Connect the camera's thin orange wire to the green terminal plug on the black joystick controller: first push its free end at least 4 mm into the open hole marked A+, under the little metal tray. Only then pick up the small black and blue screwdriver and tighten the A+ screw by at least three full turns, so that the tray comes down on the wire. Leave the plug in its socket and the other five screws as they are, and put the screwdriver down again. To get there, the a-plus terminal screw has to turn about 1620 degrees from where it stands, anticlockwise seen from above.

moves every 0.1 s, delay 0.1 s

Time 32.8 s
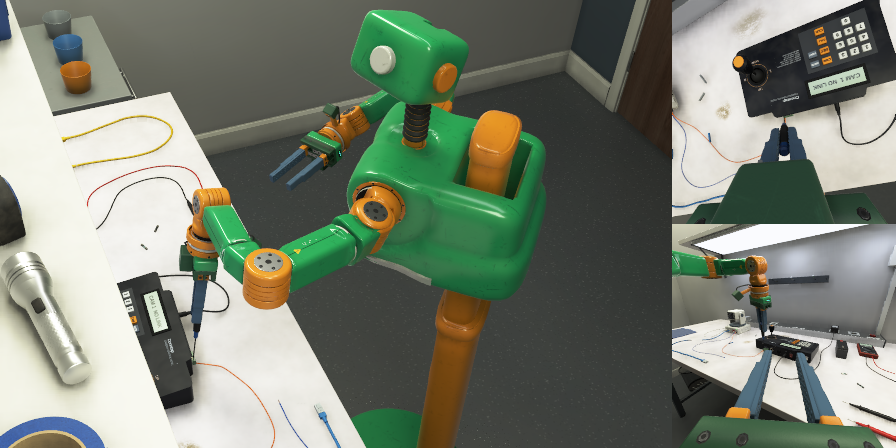C542 R483795600436511424424509565035e564769666 L448809523485597481464512593012e483749491

L503501498508450510500
L503501498509450510500
R501500500 L504501498509450510500
L504502499508450510500
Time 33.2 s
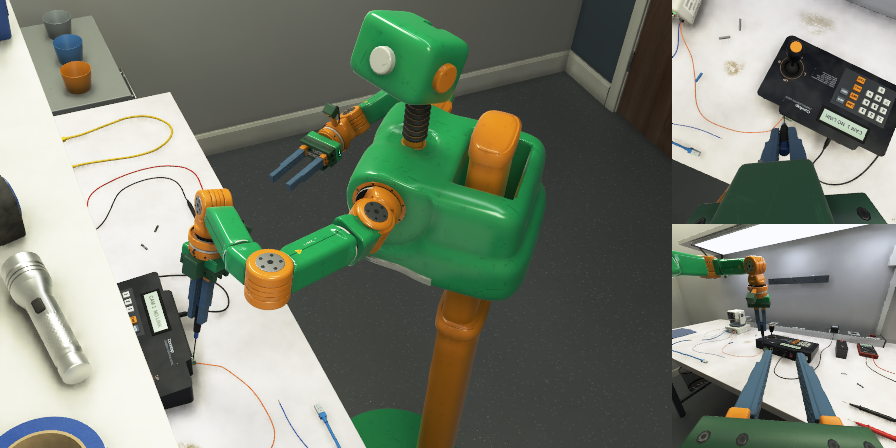C542 R483795600436511424424509565035e564769666 L449809522485597482411494545012e484750490

L504502500508450509500
L503502500509450509500
L503502500509450510500
L504502501509450510500e500498501
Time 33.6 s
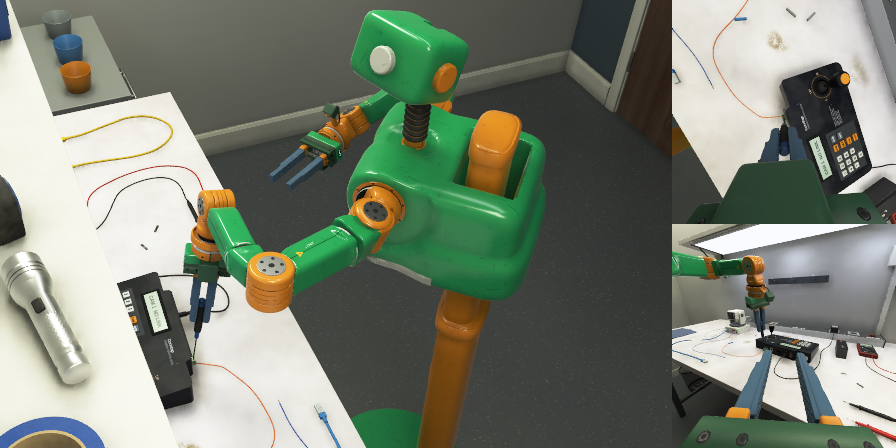C542 R483795600436511424424509565035e564769666 L450809522485597481406480473012e485751489

L503502502508450509500
L502502502508456508500
L502502501507464507500
L502501501504479504500
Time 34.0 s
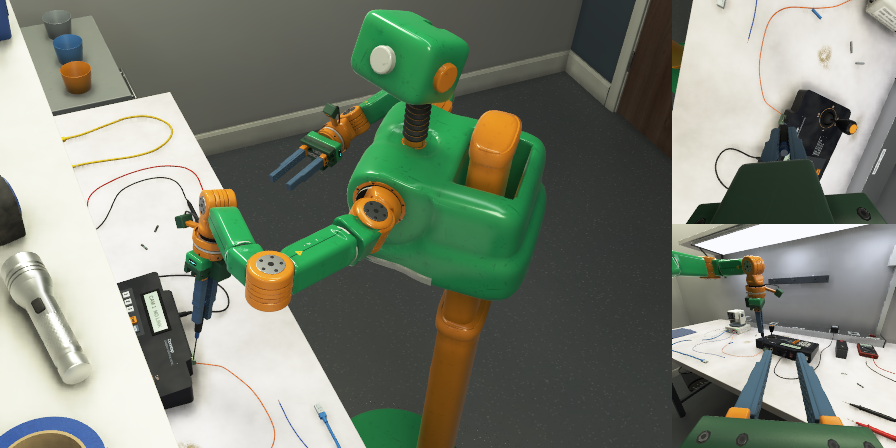C542 R483795600436511424424509565035e564769666 L451809523485597481447476419012e484750490

hold
hold
hold
L502498500
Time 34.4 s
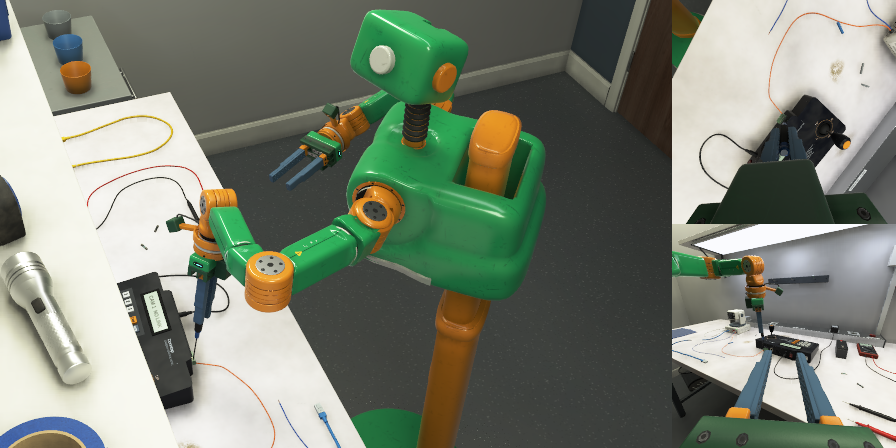C542 R483795600436511424424509565035e564769666 L451809523485597481458476412012e484750490

L502494500501502499500
L502492501499508498500
L502493501498514498500
L502495500498511498500
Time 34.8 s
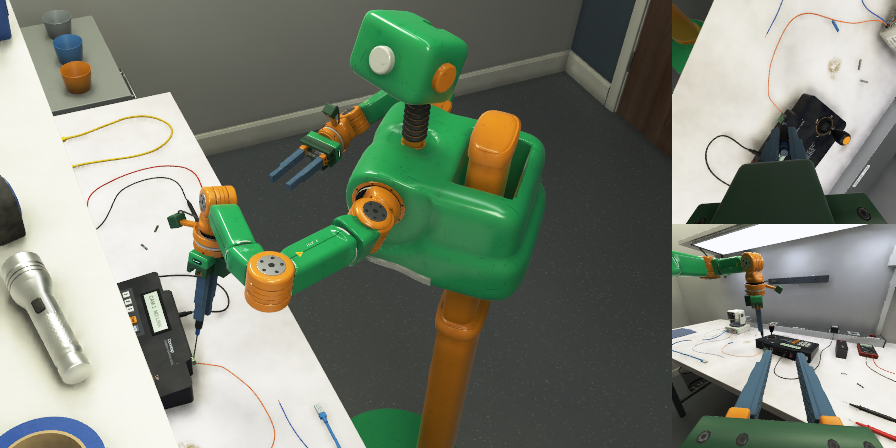C542 R483795600436511424424509565035e564769666 L451807523485597482448477418012e485750490

hold
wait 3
L501500500
hold
hold
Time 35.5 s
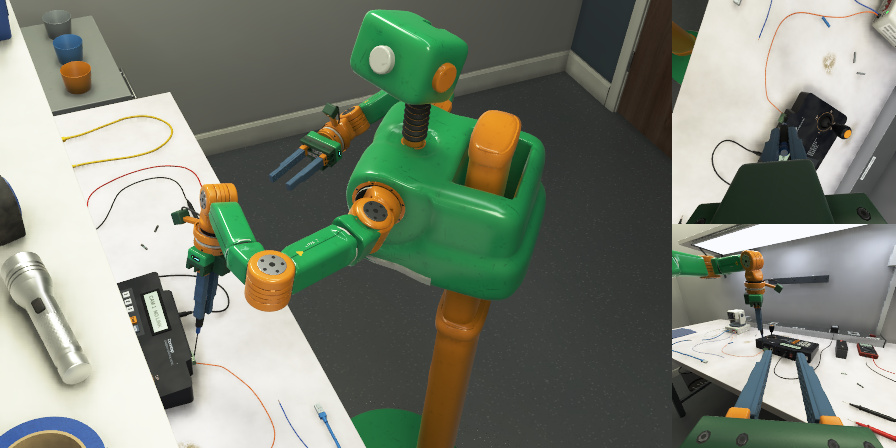C542 R483795600436511424424509565035e564769666 L452806523486597482445477420012e484749490

L500503500501494502500
L498506500502489503500
L499506500502491502500
L500503500
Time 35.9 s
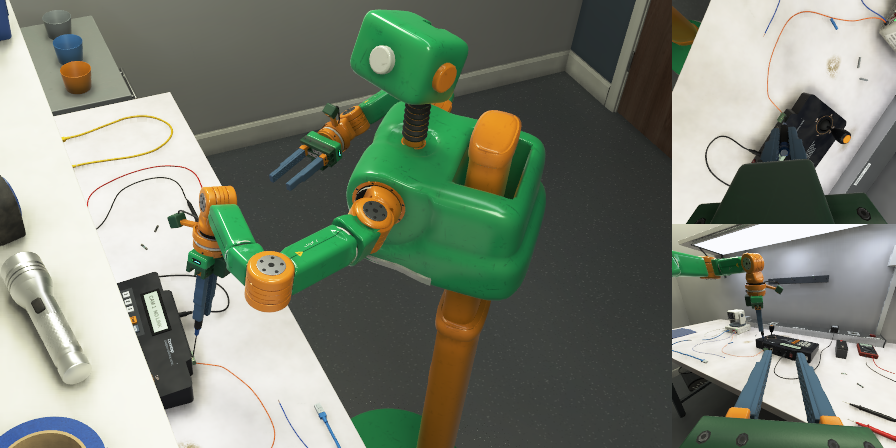C542 R483795600436511424424509565035e564769666 L451808523485597482455477414012e484750490

L501501499
L502501499
L503501499
L503501499
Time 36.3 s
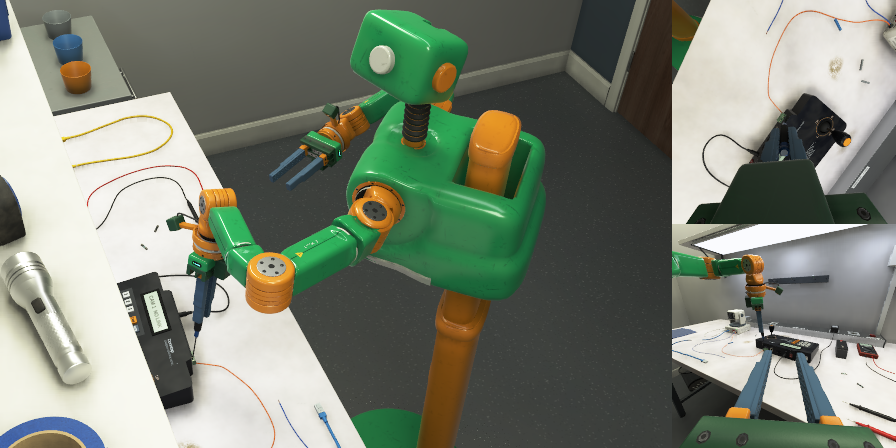C542 R483795600436511424424509565035e564769666 L451809523485597482455477414012e485750489

hold
L501501500
hold
L500500500
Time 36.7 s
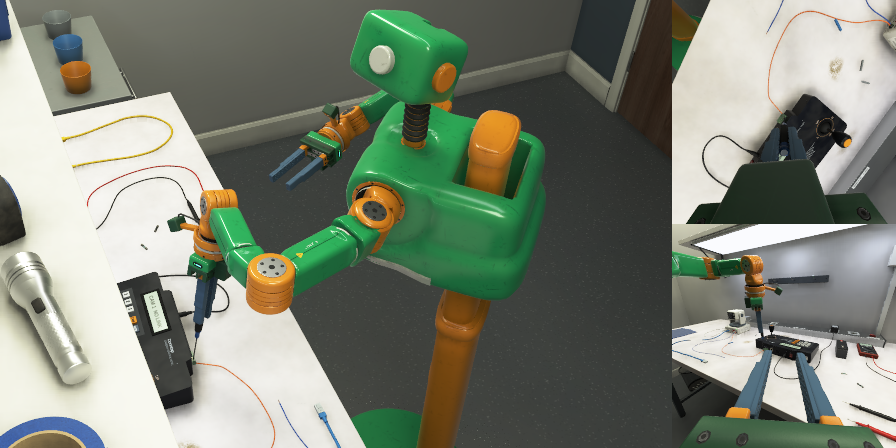C542 R483795600436511424424509565035e564769666 L451809523485597482455477414012e485750489

L500500499
L499500498
L500501499
L501501500
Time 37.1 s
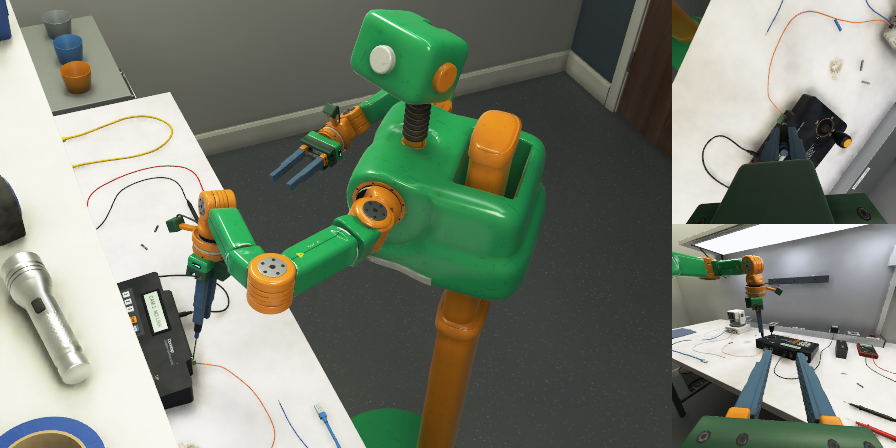C542 R483795600436511424424509565035e564769666 L451809523485597482455478413012e485750489

L502501502
L502501503
L502500503
hold
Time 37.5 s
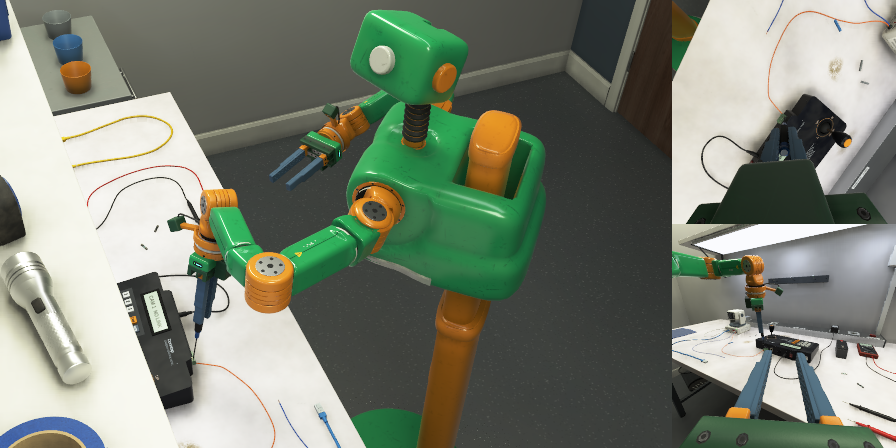C542 R483795600436511424424509565035e564769666 L451809523485597481455476414012e484750490

L501500501
L501500499
hold
L501501501501498500500
